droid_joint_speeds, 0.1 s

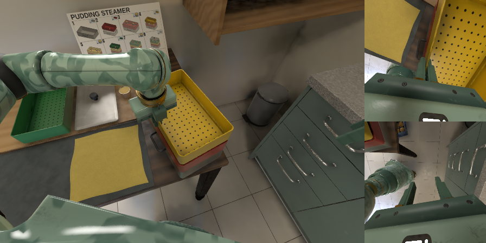R joints 81 75 -64 124 128 -111 40, 404 -316 1040, 11 13 -99, 70 -71 -1, 50. L joints 82 40 -84 122 112 -118 162, 407 151 940, 8 6 -99, 67 -74 1, 3. Torso joints 327. Base. Head 12 55. Camera 141 15 1353, 56 12 -82, 21 -98 0

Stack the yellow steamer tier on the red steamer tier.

[0.00, 0.00, 0.00, 0.00, 0.00, 0.00, 0.01, 0.55, -0.08, 0.01, 0.01, -0.02, -0.07, 0.04, -0.09, 1.00, 0.000, 0.000, 0.000, 0.00, 0.00, 0.00]
